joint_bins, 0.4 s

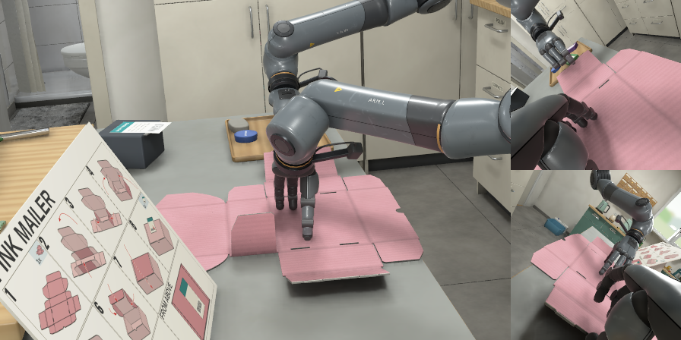R joints 11 54 -25 90 108 -70 -87, 459 -256 820, 1 26 -96, 0 96 26, 24, tips 17 18 107, 27 75 109, 6 44 75, -13 40 67. L joints 24 26 -45 93 63 -63 -49, 481 6 796, 2 -3 -100, 0 100 -3, 96, tips 17 11 122, 29 -107 123, 6 -109 124, -18 -106 121. Torso joints 727. Base. Camera 585 1177 1321, -2 -94 -35, -100 5 -7

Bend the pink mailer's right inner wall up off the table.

127 126 135 129 140 123 126 21 127 127 129 128 128 128 128 128 128 128 128 128 128 128 128 128 128 128 128 255 128 128 128 128 128 128 128 129 128 128 128 128 128 128 128 128
